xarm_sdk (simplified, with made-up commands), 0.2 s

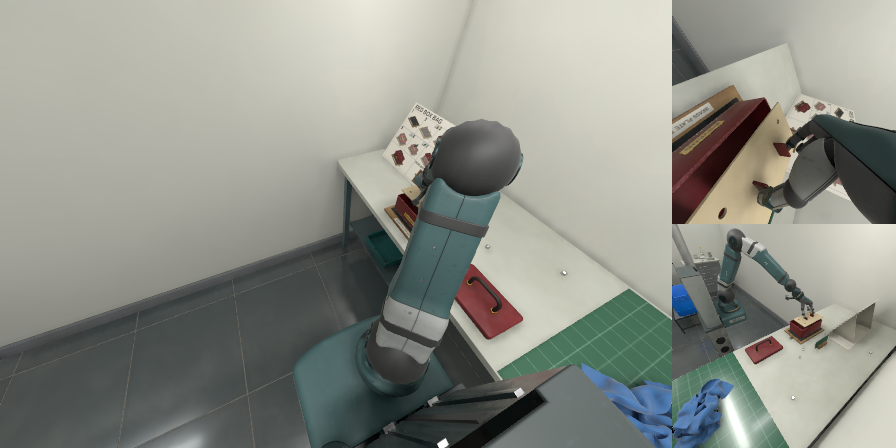R 461 -425 140, -13 -52 -84, 99 -13 -7, 41, tips 16 7 124, 15 83 125, 6 45 63. Base. Head -23 49. Camera 12 143 712, 60 -25 -76, -39 -92 0
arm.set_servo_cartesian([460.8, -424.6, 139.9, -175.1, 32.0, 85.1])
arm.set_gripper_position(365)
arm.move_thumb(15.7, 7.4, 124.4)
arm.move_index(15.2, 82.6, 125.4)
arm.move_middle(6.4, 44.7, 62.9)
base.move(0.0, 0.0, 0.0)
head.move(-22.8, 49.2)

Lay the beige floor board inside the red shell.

arm.set_servo_cartesian([454.4, -419.3, 134.8, -175.0, 31.9, 85.2])
arm.set_gripper_position(232)
arm.move_thumb(15.6, 17.7, 124.3)
arm.move_index(16.0, 73.5, 124.7)
arm.move_middle(6.5, 44.7, 62.8)
base.move(0.1, 0.0, 0.0)
